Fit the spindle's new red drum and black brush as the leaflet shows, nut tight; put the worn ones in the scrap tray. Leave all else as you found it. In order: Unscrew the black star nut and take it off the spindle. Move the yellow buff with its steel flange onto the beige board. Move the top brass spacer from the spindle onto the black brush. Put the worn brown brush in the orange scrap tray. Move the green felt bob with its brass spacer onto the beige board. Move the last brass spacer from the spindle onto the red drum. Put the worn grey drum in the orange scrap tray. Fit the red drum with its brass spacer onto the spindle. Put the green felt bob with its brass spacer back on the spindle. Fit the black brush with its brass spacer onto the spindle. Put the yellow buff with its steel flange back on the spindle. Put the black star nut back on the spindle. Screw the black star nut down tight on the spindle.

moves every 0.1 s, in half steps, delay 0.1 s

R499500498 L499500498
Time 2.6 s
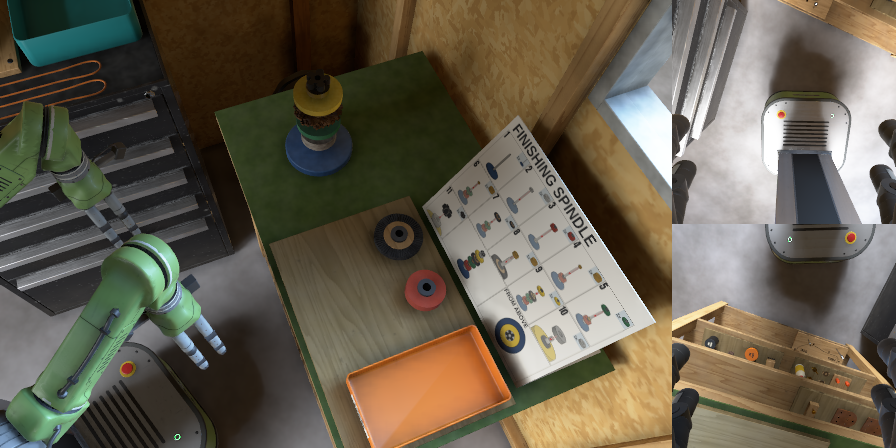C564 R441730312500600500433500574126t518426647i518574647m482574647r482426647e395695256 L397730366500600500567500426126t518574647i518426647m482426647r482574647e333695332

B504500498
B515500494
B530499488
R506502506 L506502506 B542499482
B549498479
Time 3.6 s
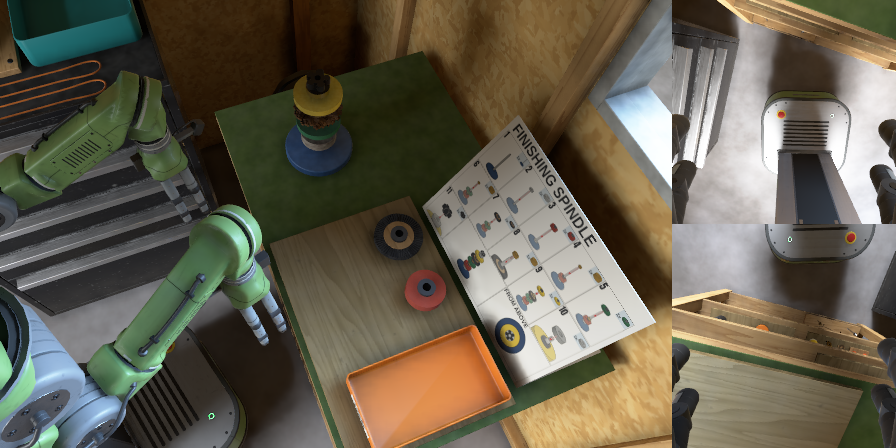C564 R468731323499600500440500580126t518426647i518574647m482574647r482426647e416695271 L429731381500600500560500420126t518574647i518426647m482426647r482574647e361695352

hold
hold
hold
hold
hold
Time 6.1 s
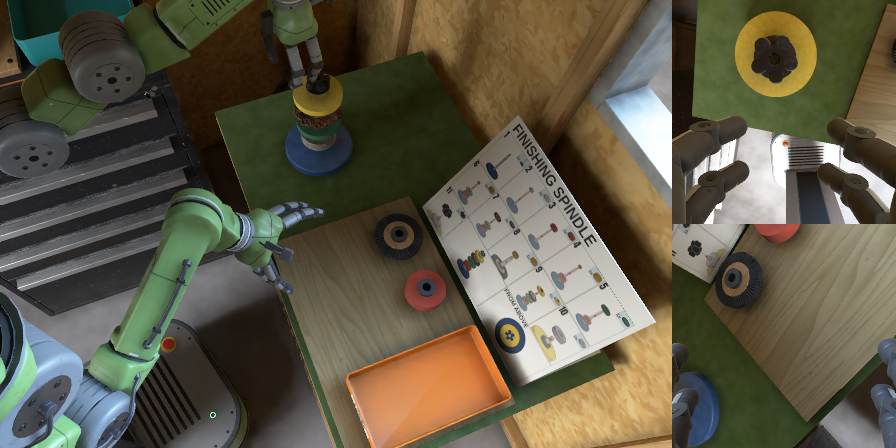C564 R487726348554581523471544415126t518426647i518574647m482574647r482426647e417704271 L486688419498600499553501415055t518538647i518467646m482467646r482533646e420649384

R503464563480428452500 L534534541t500493499i500506499m500506499r500494499
R498458565478432448500 L525550532502502495500t500498501i500495501m500495501r500505501
R492454564479434445500e501506502 L516544521e510520513
R487456560480440447500e500506500 L506526510t500501501
R484456553482448451500e500504500
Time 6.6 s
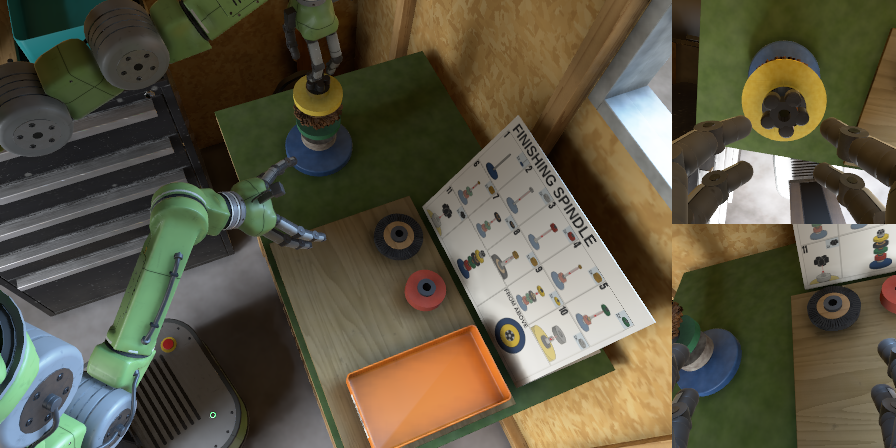C564 R487715367565560547547518413126t518426647i518574647m482574647r482426647e417706271 L494696428500600500552500414049t518533647i518468647m482468647r482532647e428649390

R486464540488460461500 L496500497
R490476526492474473500 Li500499500m500499500r500501500
R496488514497486486500
hold
R499498498
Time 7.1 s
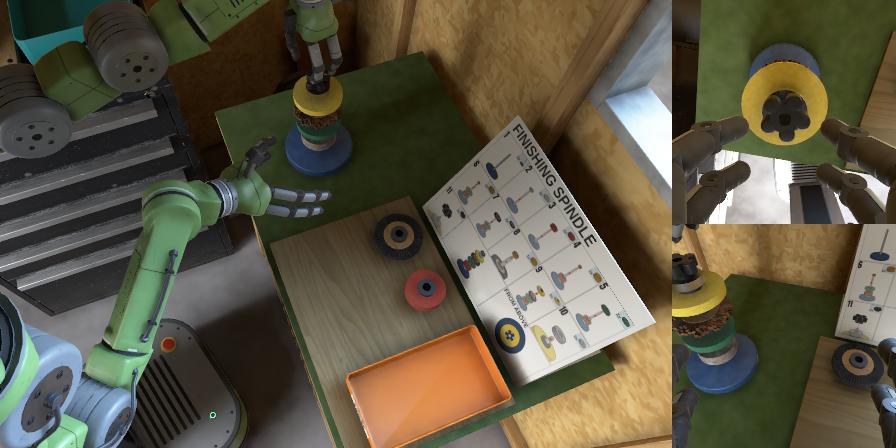C564 R486709374565550557566499425126t518426647i518574647m482574647r482426647e417706271 L494696428500600500552500414050t518533647i518467647m482467647r482533647e428650390

hold
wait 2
L496498497
R496498497 L494496497
hold
hold
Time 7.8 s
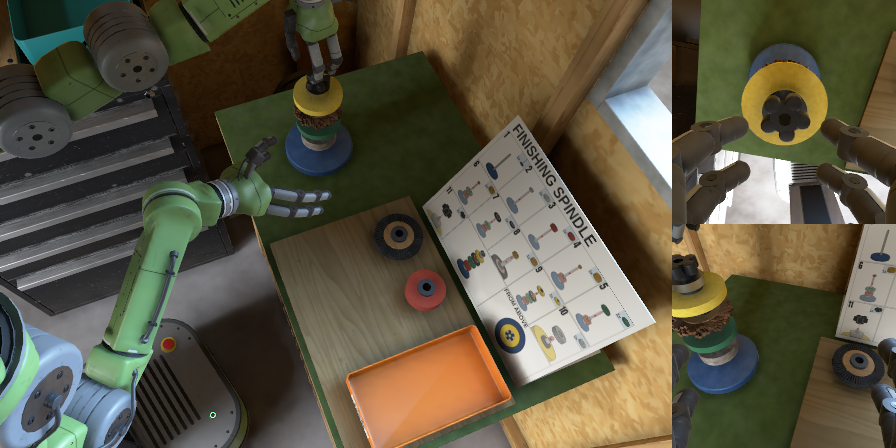C564 R486709373565550557566500425126t518426647i518574647m482574647r482426647e417706271 L494696427501600500552500415050t518533647i518467647m482467647r482533647e427650390

hold
L503516501500490500500t500498500i500502500m500502500r500498500
L508534502500480500500t500495499i500505499m500505499r500495499
L507546501498478501500t500498500i500502500m500502500r500498500
L504544500500486500500
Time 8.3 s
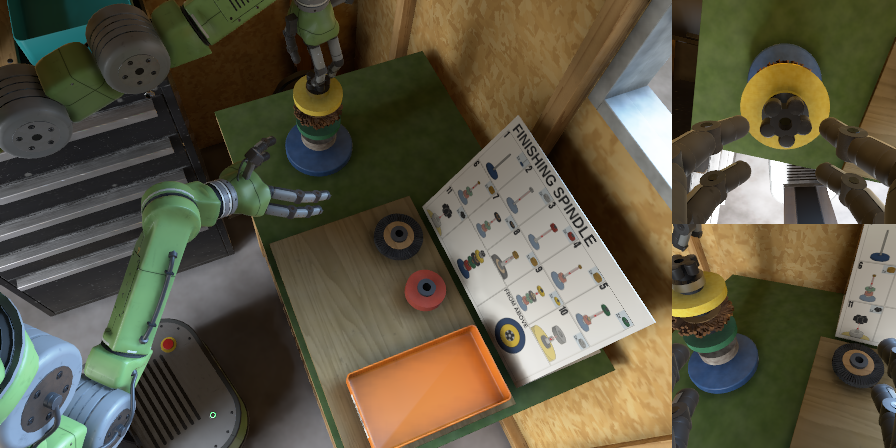C564 R485709373565550557566500425126t518426647i518574647m482574647r482426647e417706271 L495701428500600500559500419044t518530647i518470646m482470646r482530646e429654391

L500540500500492500500t500501500
L497532499
L497516499
hold
hold
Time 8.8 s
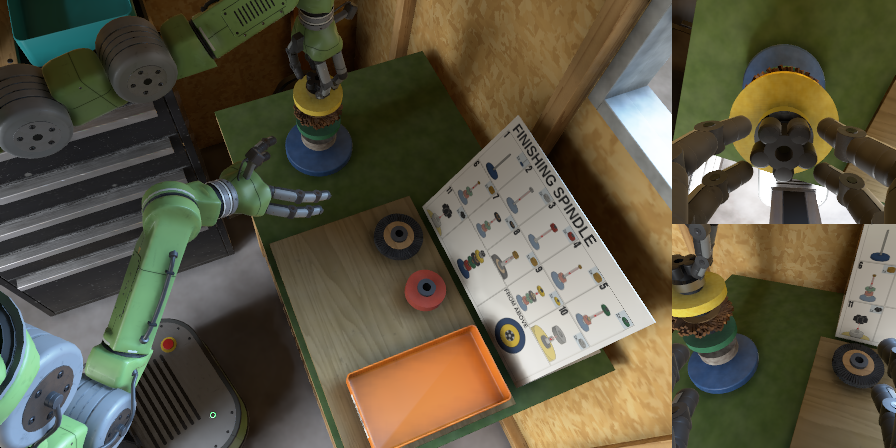C564 R485709373565550557566500425126t518426647i518574647m482574647r482426647e417706271 L495709428500600500563500423045t518530647i518469647m482469647r482531647e429658391

L496498497
hold
hold
Lt500497500i500503500m500503500r500497500
Lt500492500i500509500m500509500r500491500
Lt500488500i500512500m500512500r500488500
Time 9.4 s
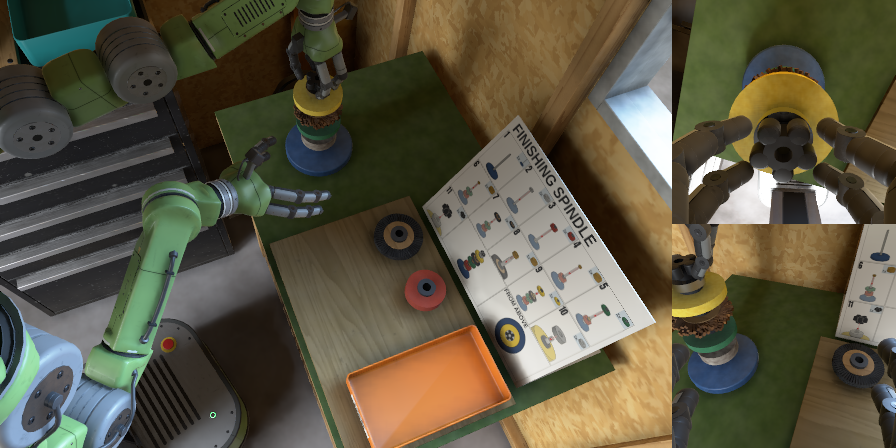C564 R485709373565550557566500425126t518426647i518574647m482574647r482426647e417706271 L495709428500600500563500423039t518527647i518472647m482472647r482528647e429658391

Lt500498499i500504499m500504499r500496499
Lt500494498i500510497m500509497r500491497
Lt500488495i500519493m500516494r500484494
L496498497500492500500t500484494i500523491m500520492r500480492
L498498497502452499500i500523491m500513495r500487495
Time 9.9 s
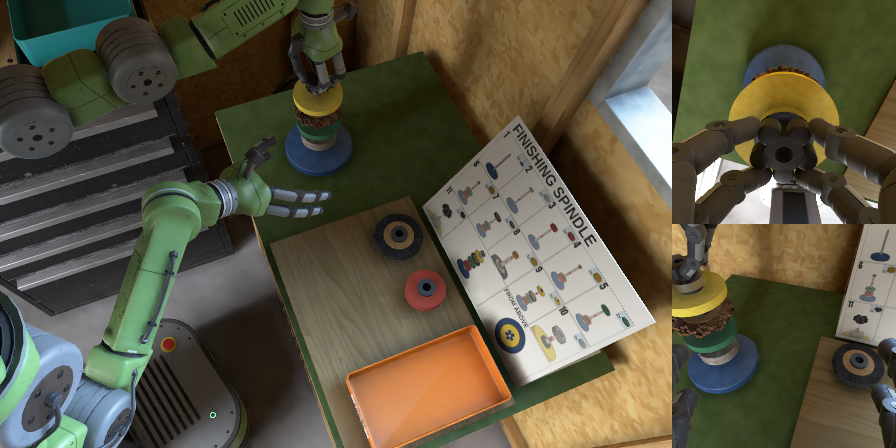C564 R485709373565550557566500425126t518426647i518574647m482574647r482426647e417706271 L495709428500600500564500423030t518523646i518477646m482486644r482514643e429658391

L498498497502408499500t500487496i500518494m500504499r500496499
L498496497500384500500t500486495i500520493m500506498r500495498
L498496497500378500500t500484495i500523492m500509497r500492497
L499498498500378500500t500482494i500525491m500511496r500489496
L499498498500378500500
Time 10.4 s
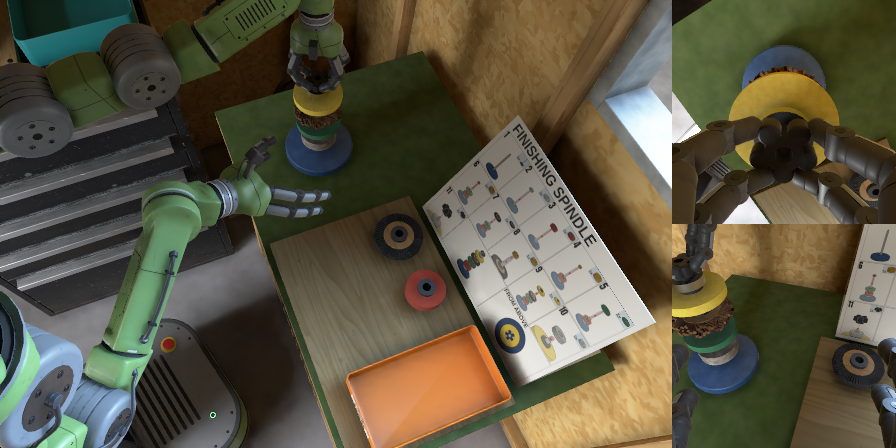C564 R486709373565550557566500425126t518426647i518574647m482574647r482426647e417706271 L496709428500600500600500508029t519522646i518477646m482487644r482513643e429662391

L496498497500378500500i500525490r500490496
L496498497500378500500t500483494
L497498499501378502500
L497498499501378502500
L496498497500378500500
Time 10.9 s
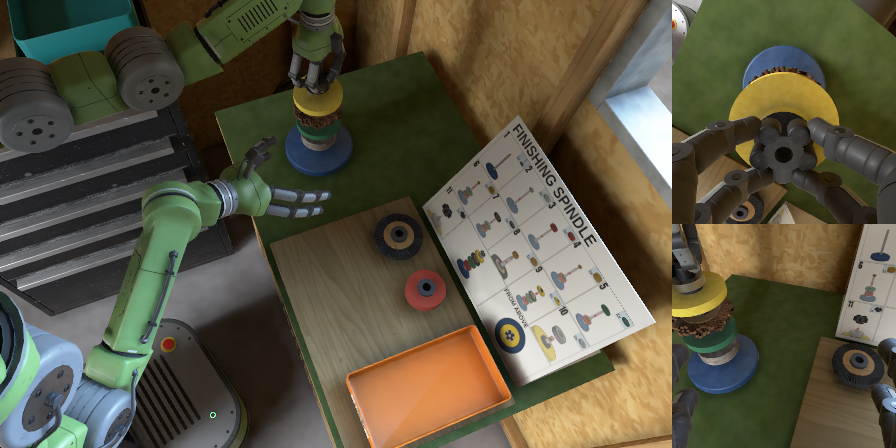C564 R485709373565550557566500425126t518426647i518574647m482574647r482426647e417706271 L496709428500600500540500592029t519522646i518477646m482487644r482513644e430663391

L496498497500378500500
L496498497500378500500
L495498498500378500500
L495498498500376500500
L495498498500376500500
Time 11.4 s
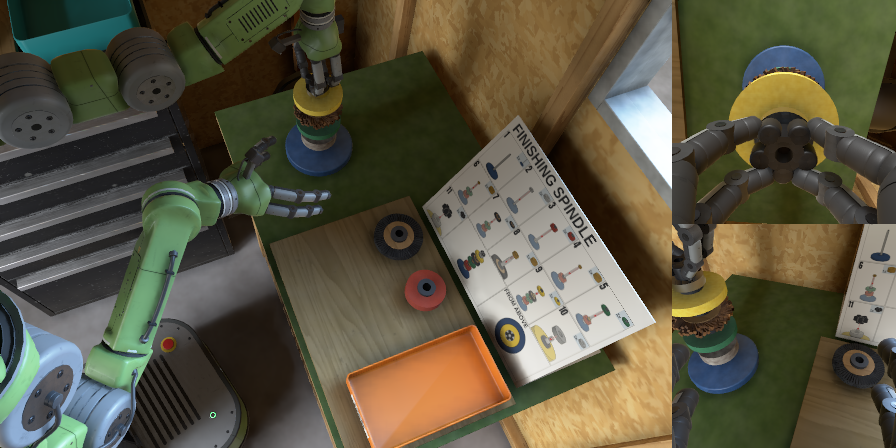C564 R485709373565550557566500425126t518426647i518574647m482574647r482426647e417706271 L496709429500600500447500585029t519522646i518477646m482487644r482513644e430664392

L495498498500378500500
L496498497500378500500
L496498497500378500500
L495498496500378500500
L495498496500378500500
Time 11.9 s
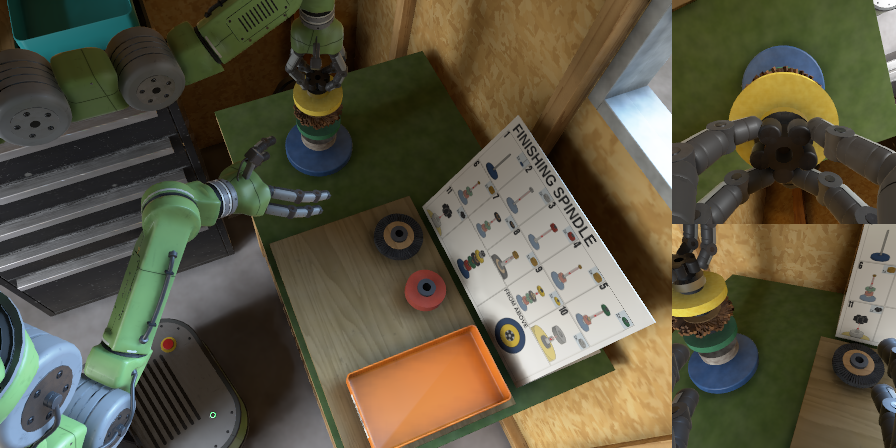C564 R485709373565550557566500425126t518426647i518574647m482574647r482426647e417706271 L496709429499600500402499482029t519522646i518477646m482487644r482513644e430664392

L495498496500378500500
L495498496502378499500i500525490m500509497r500491497
L495498496502386499500
L496498497500426500500
L496498497500468500500
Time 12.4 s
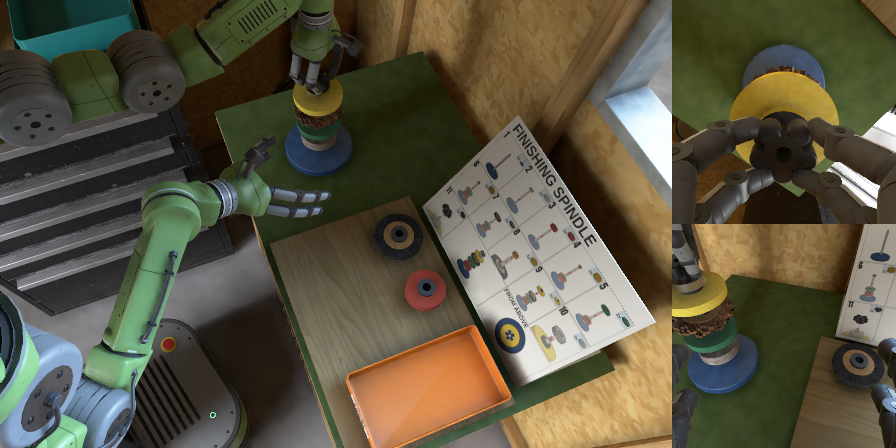C564 R485709373565550557566500425126t518426647i518574647m482574647r482426647e417706271 L495708429500600500455500411029t519522646i518477646m482487644r482513644e430665392

Lt500485495i500521492m500506498r500494498
Lt500487496i500518494m500503500r500497500
Lt500490497i500514496m500502500r500498500
Lt500497499i500505499m500501500r500499500
Lt500501500i500500499m500500499r500500499
Lt500501500i500499500m500499500r500501500
Lt500501500i500499500m500498500r500502500
Lt500502500i500498500m500497500r500503500
Lt500506500i500495500m500491501r500509501
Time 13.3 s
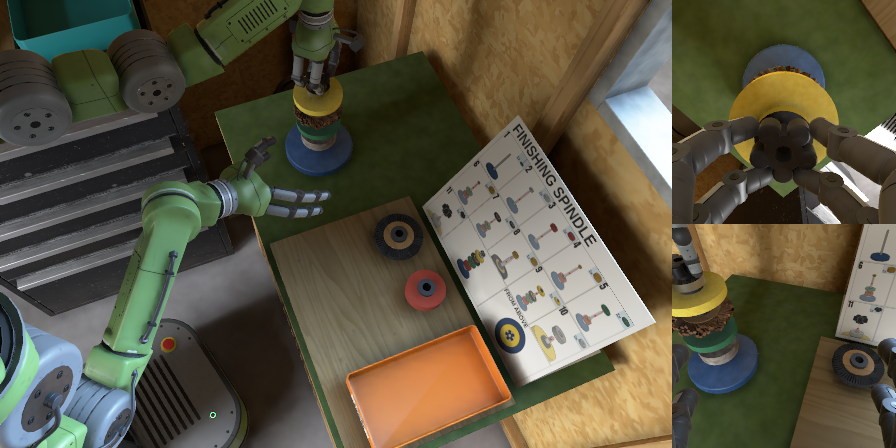C564 R485709373565550557566500425126t518426647i518574647m482574647r482426647e417706271 L495708429499600500461500408034t519525647i518475647m482485644r482515644e430665392

Lt500507500i500493500m500485502r500516502
Lt500504500i500496500m500483502r500518502
Lm500491501r500511501
L496498497500508500500r500503501
L496498497500546500500m500501500
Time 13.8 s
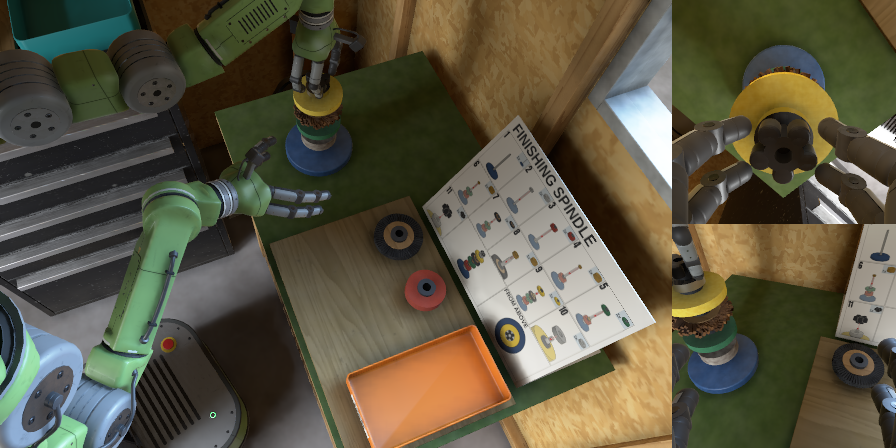C564 R486709373565550557566500425126t518426647i518574647m482574647r482426647e417706271 L495709428499600500459500409046t519531647i518469647m482469646r482532646e430665392

L497498499499590498500
L497498499499614498500r500499500
L497498499500618500500
L497498499500618500500
L496498497500618500500
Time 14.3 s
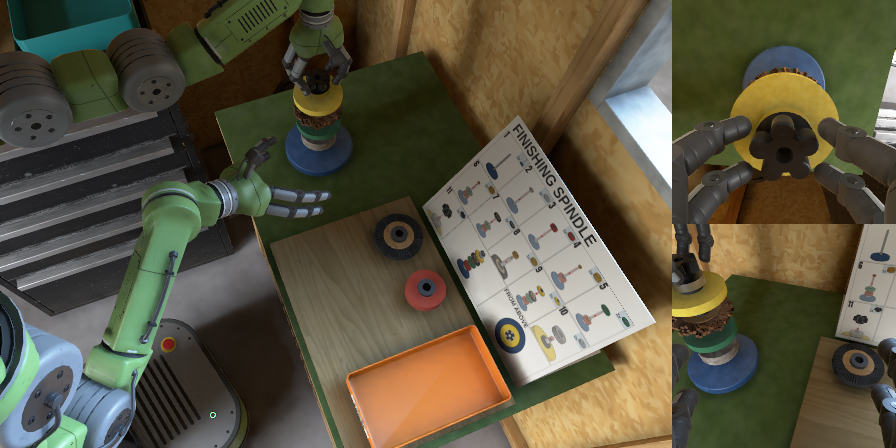C564 R485709373565550557566500425126t518426647i518574647m482574647r482426647e417706271 L496709429500600500402500478045t519531647i518469647m482469646r482531647e430664392

L496498497500618500500
Re501498502 L498498497500618500500e503498501
L498498497500618500500
L499498498500618500500
L498496497500618500500
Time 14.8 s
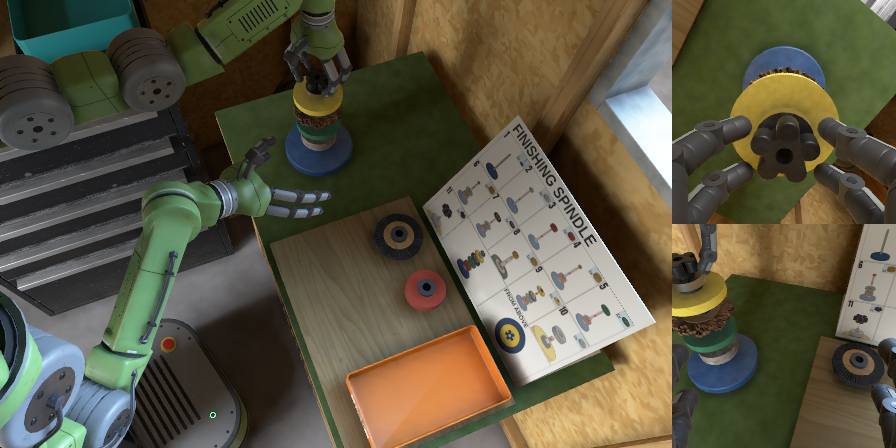C564 R485709373565550557566500425126t518426647i518574647m482574647r482426647e417706271 L496708429500600500432500573045t519531647i518469647m482469646r482531647e430663392

L496498497500618500500
L495498496500618500500
L495498496500618500500
L495498496500618500500
L496500497500618500500
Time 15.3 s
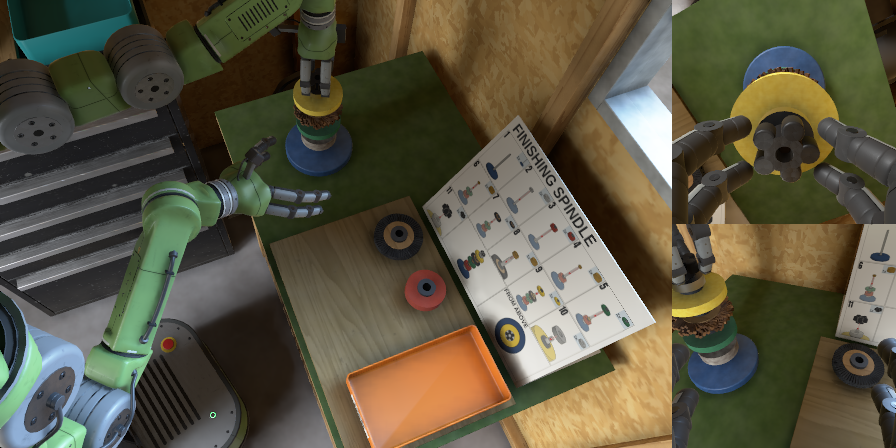C564 R485709373565550557566500425126t518426647i518574647m482574647r482426647e417705271 L496708428499600500530500596045t519531647i518469647m482469646r482531647e430662391

L496498497499618498500
L495498496499618498500
L494498497500618500500
L496498497500618500500
L496498497500618500500
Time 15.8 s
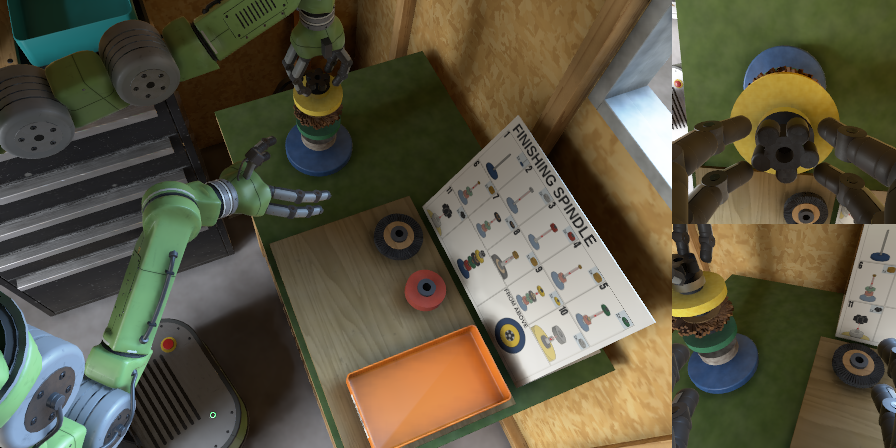C564 R485709373565550557566500425126t518426647i518574647m482574647r482426647e417705271 L496708428499600500598501522045t519531647i518469647m482469646r482531647e429658391

L495498498500616500500
L495498498499616498500
L495498498499610498500
L496498497502572499500
L496498497502528499500
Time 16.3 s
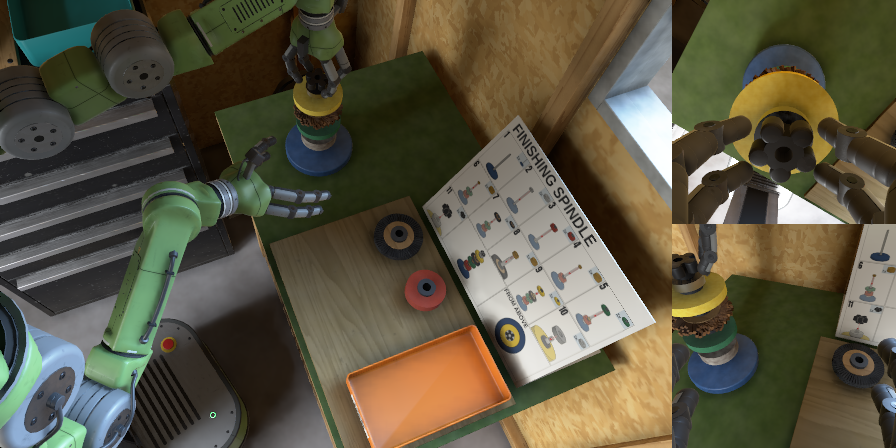C564 R485709373565550557566500425126t518426647i518574647m482574647r482426647e417705271 L495708428500600500578500438045t519531647i518469647m482469646r482531647e428654391

hold
hold
L497500499500500500500t500497500i500503500m500502500r500497500
Lt500491500i500505500m500508500r500491500
Lt500495500i500505500m500510500r500495500
Lt500495500i500505500m500505500r500494500
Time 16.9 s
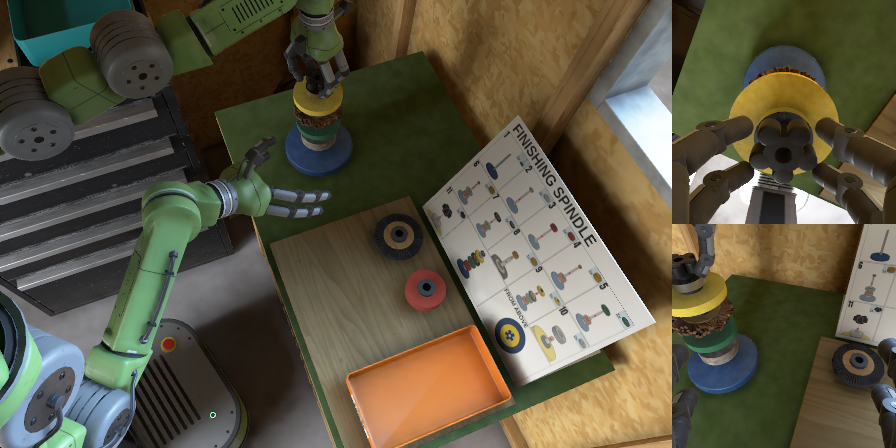C564 R485709373565550557566500425126t518426647i518574647m482574647r482426647e417705271 L495709428500600500575500434040t519527647i518472647m482472646r482528647e428654390

Lt500499500i500505500m500504500r500495500
Li500505500r500496500
Lt500494498i500508498m500508498r500493498
L496498497t500489496i500514495m500513495r500488495
L496498497500492500500t500487496i500516494m500515495r500486494
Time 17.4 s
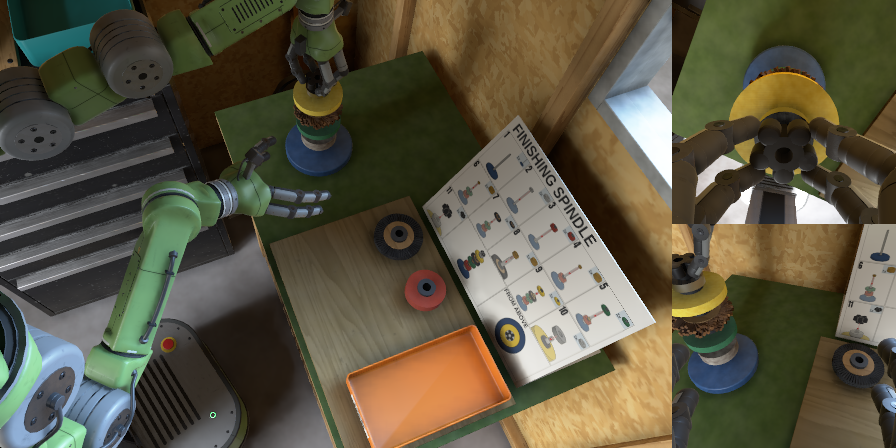C564 R485709373565550557566500425126t518426647i518574647m482574647r482426647e417705271 L495709428500600500575500434032t519524647i518476647m482480646r482520647e428654390

L498496497500454500500i500516494m500508497r500492497
L498496497500412500500t500486496i500517494m500506499r500496499
L498496497500388500500i500518494r500496499
L499496498500382500500i500519493m500507498r500494498
L499496498500380500500
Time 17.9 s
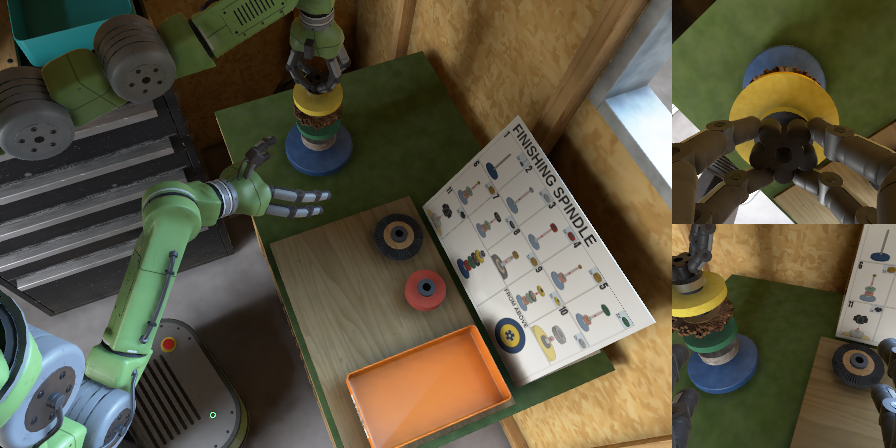C564 R485709373565550557566500425126t518426647i518574647m482574647r482426647e417705271 L496709428500600500598500479029t519522646i518477646m482486644r482514644e429657391

L496496497500382500500t500487496i500517494m500506498r500496499
L497498499502382499500t500489496i500515495m500504499r500498500
L497498499501382502500i500514495m500502499r500499500
L496496497501382502500t499490497i500513496m500501500r500501501
L497498499500382500500t499491497i500512496
